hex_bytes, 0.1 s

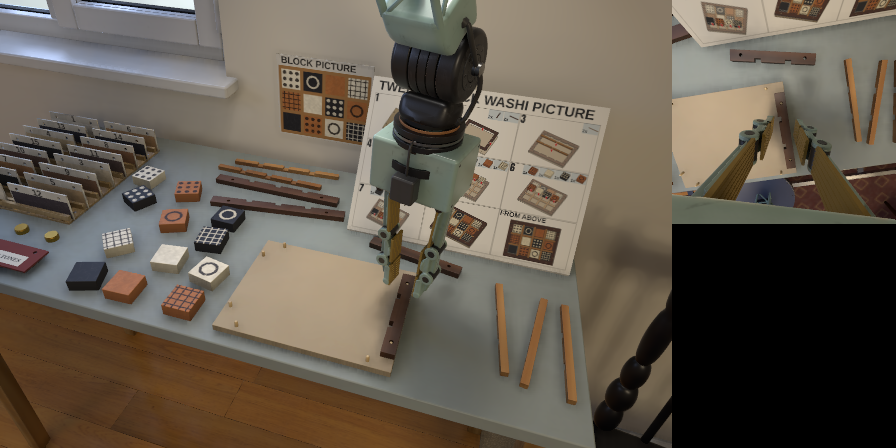R 126 532 576, 0 100 0, 83 0 -56, 39. Camera 614, 2 60 80, 100 -3 0

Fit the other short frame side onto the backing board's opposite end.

87D7BC8047F280F9ABC74
